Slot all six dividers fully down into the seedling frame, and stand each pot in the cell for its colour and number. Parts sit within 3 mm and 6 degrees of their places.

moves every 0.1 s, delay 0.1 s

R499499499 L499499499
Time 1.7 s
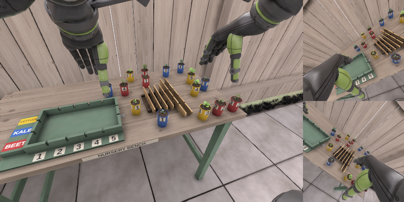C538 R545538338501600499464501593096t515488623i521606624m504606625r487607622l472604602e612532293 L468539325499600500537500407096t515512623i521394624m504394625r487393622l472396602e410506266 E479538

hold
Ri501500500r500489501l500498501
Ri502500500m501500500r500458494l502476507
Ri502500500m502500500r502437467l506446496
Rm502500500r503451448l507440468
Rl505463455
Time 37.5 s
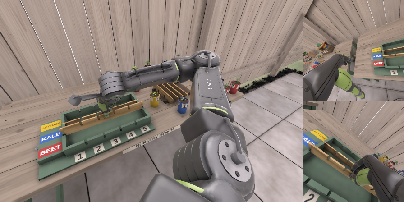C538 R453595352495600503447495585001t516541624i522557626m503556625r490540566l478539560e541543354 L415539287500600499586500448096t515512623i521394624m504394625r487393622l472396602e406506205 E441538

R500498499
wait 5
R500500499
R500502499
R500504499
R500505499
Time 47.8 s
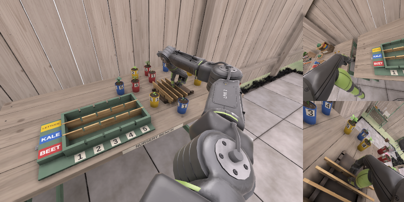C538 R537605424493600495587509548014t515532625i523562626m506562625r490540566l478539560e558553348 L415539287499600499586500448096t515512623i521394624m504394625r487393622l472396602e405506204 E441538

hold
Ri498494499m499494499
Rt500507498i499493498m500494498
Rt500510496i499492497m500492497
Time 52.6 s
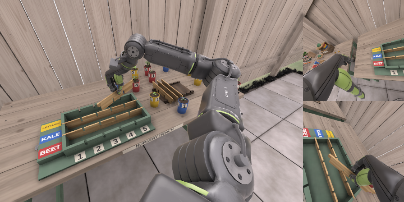C538 R461581372502600499409502541001t516540624i521557625m503555624r490540566l478539560e555549349 L415539287499600499586500448096t515512623i521394624m504394625r487393622l472396602e406506205 E441538

R478498483500481501500e487487504
R478498483500481501500
R478499483500481501500
R478499483500481501500
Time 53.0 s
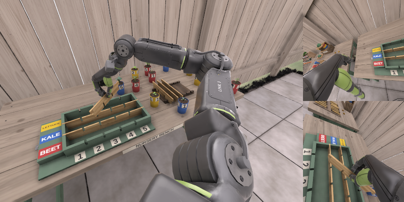C538 R451581365501600500401501513001t516540624i521557625m503555624r490540566l478539560e549544351 L415539287499600499586500448096t515512623i521394624m504394625r487393622l472396602e406506205 E441538

R478498483500481501500
R478498482500481501500
R478499482500482501500
R477499483500482501500
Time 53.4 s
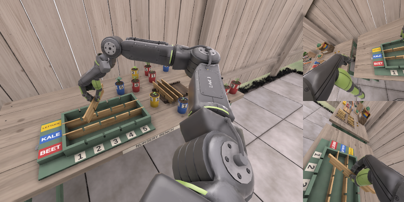C538 R441580358500600499401500484001t516540624i521557625m503555624r490540566l478539560e539540353 L415539287499600499586500448096t515512623i521394624m504394625r487393622l472396602e406506205 E441538

R477500483500481501500
R478501483500481501500e472493501
R479508483500484500500
R481515485500487500500
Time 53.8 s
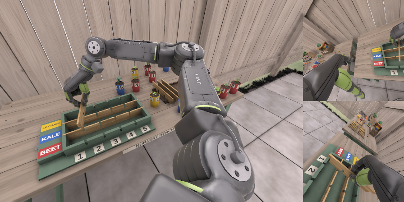C538 R431581351499600499409499458001t516540624i521557625m503555624r490540566l478539560e527537355 L415539287499600499586500448096t515512623i521394624m504394625r487393622l472396602e406506205 E441538

R488518490500493501500
R495516495500498501500
R500509498
hold
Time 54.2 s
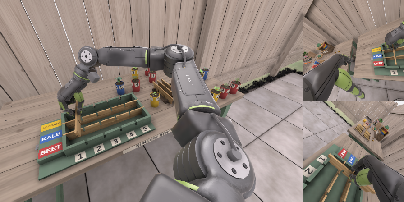C538 R427589348499600499414499450001t516540624i521557625m503555624r490540566l478539560e520539355 L415539287500600499586500448096t515512623i521394624m504394625r487393622l472396602e406506205 E441538

hold
hold
hold
hold
hold
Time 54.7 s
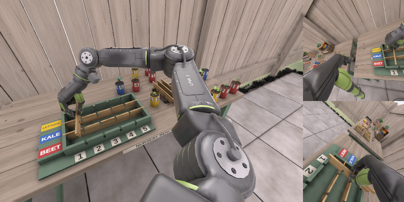C538 R427589348499600499414499450001t516540624i521557625m503555624r490540566l478539560e520539355 L415539287500600499586500448096t515512623i521394624m504394625r487393622l472396602e406506205 E441538

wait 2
R500500499500498500500
R501501499499496500500
R501502499498495500500
R501501500497494500500
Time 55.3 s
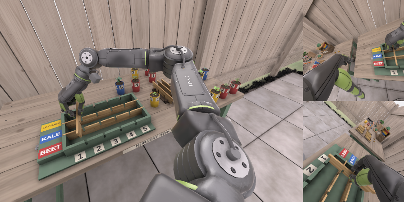C538 R427590348499600498415498447001t516540624i521557625m503555624r490540566l478539560e520540355 L415539287500600499586500448096t515512623i521394624m504394625r487393622l472396602e406506205 E441538

R501502500497494500500
R501502500498495500500
R501504499499496500500
R501506499
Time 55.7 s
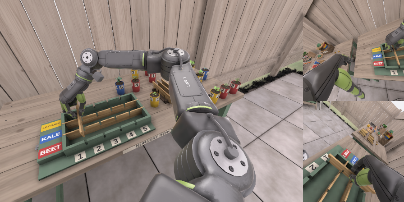C538 R427591348500600493420496440001t516540624i521557625m503555624r490540566l478539560e518542355 L415539287500600499586500448096t515512623i521394624m504394625r487393622l472396602e406506205 E441538

R500507499
R500506499
R499503498
hold
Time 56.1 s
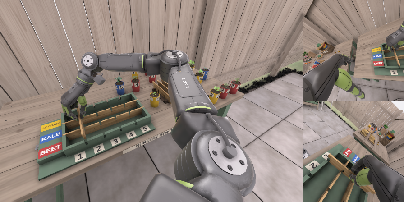C538 R427595348500600493421496439001t516540624i521557625m503555624r490540566l478539560e517543355 L415539287500600499586500448096t515512623i521394624m504394625r487393622l472396602e406506205 E441538

hold
R501499499
R503499500
R503499500
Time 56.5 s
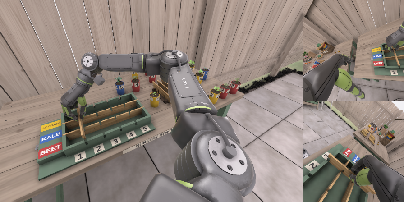C538 R427595348500600493421496439000t516540624i521557625m503555624r490540566l478539560e517544356 L415539287500600499586500448096t515512623i521394624m504394625r487393622l472396602e406506205 E441538

R501499499
hold
R499500498
R499501498
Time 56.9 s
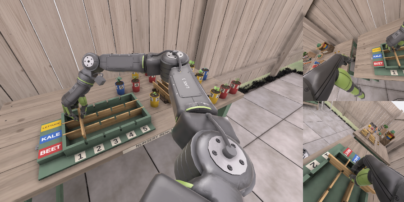C538 R427595349500600493421496439000t516540624i521557625m503555624r490540566l478539560e518544356 L415539287500600499586500448096t515512623i521394624m504394625r487393622l472396602e406506205 E441538

hold
hold
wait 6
R501500498
R501501498
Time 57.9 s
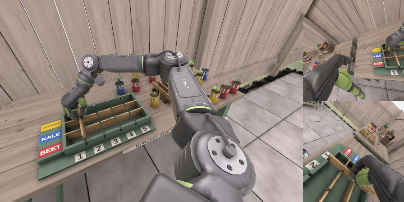C538 R427596348500600493421496439000t516540624i521557625m503555624r490540566l478539560e517544356 L415539287500600499586500448096t515512623i521394624m504394625r487393622l472396602e406506205 E441538

R501503498
R500504498
R500505499
R500504499
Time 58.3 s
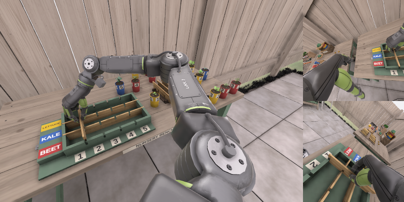C538 R427597348500600493421496439000t516540624i521557625m503555624r490540566l478539560e518545356 L415539287500600499586500448096t515512623i521394624m504394625r487393622l472396602e406506205 E441538

R501501498
R501499497
R501499498e498497500
R500499500
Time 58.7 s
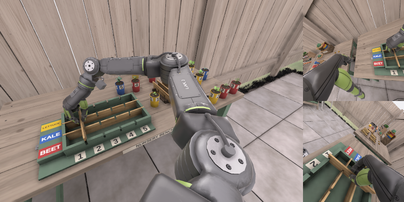C538 R427599348500600493421496439000t516540624i521557625m503555624r490540566l478539560e518545356 L415539287500600499586500448096t515512623i521394624m504394625r487393622l472396602e406506205 E441538

R499499500
hold
R500499499
R501499499
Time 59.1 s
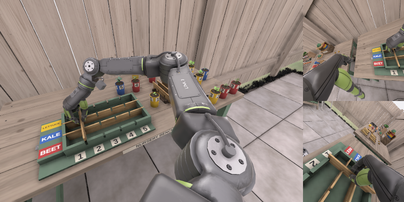C538 R427599348500600493421496439000t516540624i521557625m503555624r490540566l478539560e517545356 L415539287500600499586500448096t515512623i521394624m504394625r487393622l472396602e406506205 E441538

R501500498
R501501498
R502500498
R502500499
hold
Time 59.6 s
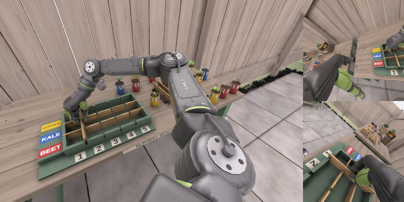C538 R428600348500600493421496439000t516540624i521557625m503555624r490540566l478539560e518545356 L415539287500600499586500448096t515512623i521394624m504394625r487393622l472396602e406506205 E441538

R500500499t498505498m502495498
R498500499t499508497m502493497
R497500499t499510496
R499500499t499515495m501493497
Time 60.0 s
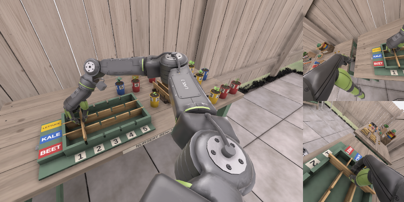C538 R427600348500600493421496439001t516539624i521556625m504554624r490540566l478539560e517545356 L415539287500600499586500448096t515512623i521394624m504394625r487393622l472396602e406506205 E441538

R501500499t499517494m501493497
R502500499m500492496
R502500498
hold
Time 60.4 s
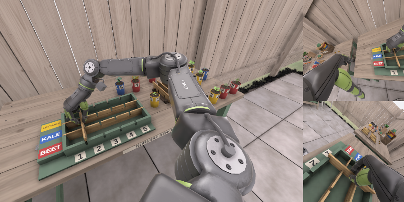C538 R427601348500600493421496439001t516540624i521556625m505554625r490540566l478539560e517545356 L415539287500600499586500448096t515512623i521394624m504394625r487393622l472396602e406506205 E441538

R502499499
R501499500
R500500499
R499500498
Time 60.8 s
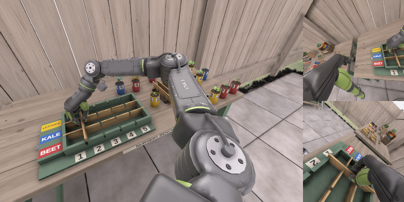C538 R428601348500600493421496439001t516540624i521557625m504554625r490540566l478539560e518546356 L415539287500600499586500448096t515512623i521394624m504394625r487393622l472396602e406506205 E441538

R498499497
R499498498
R501499499
R501500500
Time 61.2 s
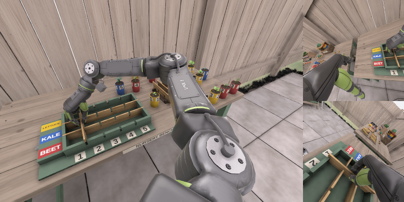C538 R427601348500600493421496439001t516540624i521557625m504554625r490540566l478539560e517546356 L415539287499600499586500448096t515512623i521394624m504394625r487393622l472396602e406506205 E441538

R501501499
hold
hold
R501499499
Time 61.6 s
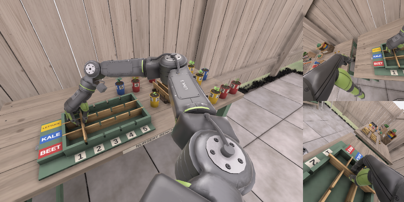C538 R427602348500600493421496439001t516540624i521557625m504554625r490540566l478539560e517546356 L415539287500600499586500448096t515512623i521394624m504394625r487393622l472396602e406506205 E441538

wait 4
R501499499
hold
hold
R501502499
R501505499
R501506500
R501504500
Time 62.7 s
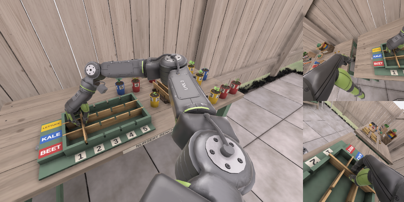C538 R428603348500600493421496439001t516540624i521557625m504554625r490540566l478539560e517547356 L415539287500600499586500448096t515512623i521394624m504394625r487393622l472396602e406506205 E441538

R501502499
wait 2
Rt498503499i500494498m500498499
Rt499501500i500498500m500499500
Rt500499500i500501500m500501500
Rt500498500i499503500m500503500
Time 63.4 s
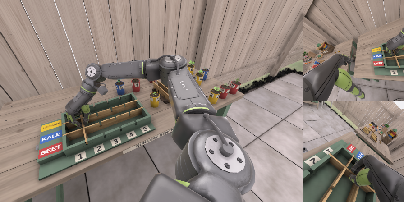C538 R428605348500600493421496439002t515539625i521558625m504555625r490540566l478539560e517547356 L415539287500600499586500448096t515512623i521394624m504394625r487393622l472396602e406506205 E441538

Rt500496500i499505500m500504500
Rt500493500i501506500m501506500
Ri503504500
Ri503500500m502502500
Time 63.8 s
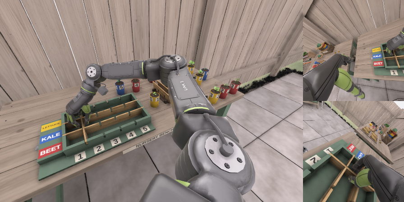C538 R428605348500600493421496439011t515535625i520563626m504560625r490540566l478539560e517547356 L415539287500600499586500448096t515512623i521394624m504394625r487393622l472396602e406506205 E441538

Rt500498500i502498500
Rm501500500
hold
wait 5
R500490499
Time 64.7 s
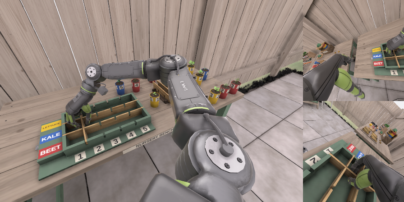C538 R428605348500600493421496439016t515531624i523562625m506562625r490540566l478539560e517547356 L415539287500600499586500448096t515512623i521394624m504394625r487393622l472396602e406506205 E441538

R500480499
R500468498e499487499
R501459498e500483498
R501454498e500482497
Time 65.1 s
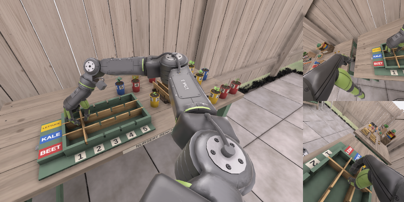C538 R427598348500600493421496439016t515531624i524562625m506562625r490540566l478539560e518545356 L415539287500600499586500448096t515512623i521394624m504394625r487393622l472396602e406506205 E441538

R501456498
R500466498
R500478499
R501489499
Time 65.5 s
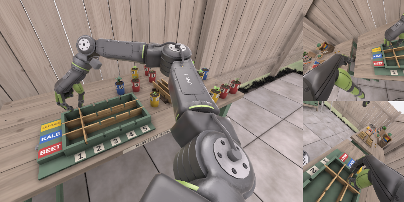C538 R427581348499600493421495439016t515531624i524562625m506562625r490540566l478539560e517537355 L415539287500600499586500448096t515512623i521394624m504394625r487393622l472396602e406506205 E441538

hold
hold
R500499499
hold
B498496502
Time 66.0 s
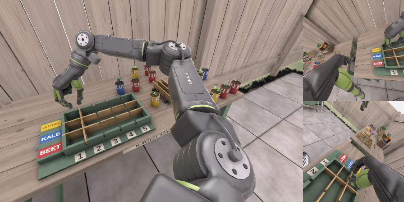C538 R427577348500600493421496439016t515531624i524562625m506562625r490540566l478539560e517537354 L415539287500600499586500448096t515512623i521394624m504394625r487393622l472396602e406506205 E441538

B495489505
B491481509
B488473513
B484466517
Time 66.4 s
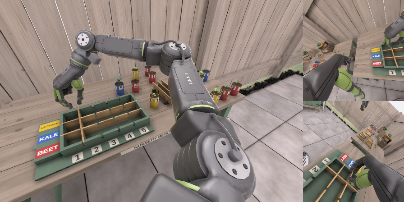C538 R428577349500600493421496439016t515531624i524562625m506562625r490540566l478539560e518537354 L416539287500600500586500448096t515512623i521394624m504394625r487393622l472396602e406506205 E441538

B482460520
B479454522
R500499499500499500500 B477449524
B475445526
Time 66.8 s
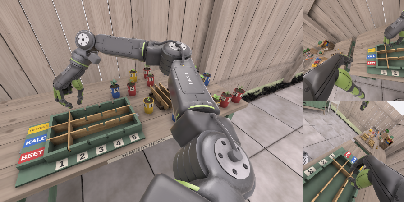C538 R428577349500600493421496439016t515531624i524562625m506562625r490540566l478539560e517537353 L416539287500600499586500448096t515512623i521394624m504394625r487393622l472396602e404506204 E441538

B475442528
B474440529
B473439530
R500499499 B472439530
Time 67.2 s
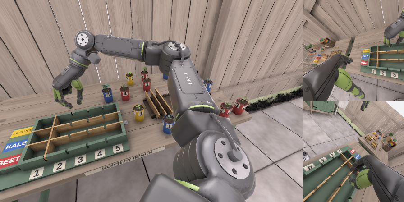C538 R427577349500600493421496439016t515531624i524562625m506562625r490540566l478539560e517537355 L415539287499600499586500448096t515512623i521394624m504394625r487393622l472396602e406506205 E441538

B473439529
B474441528
B476444527
B477449525
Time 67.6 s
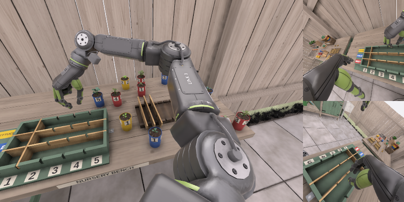C538 R427577348500600493421496439016t515531624i524562625m506562625r490540566l478539560e515537352 L415539287499600499586500448096t515512623i521394624m504394625r487393622l472396602e403506204 E441538

B479454523
B481459520
B484465517
B487472513
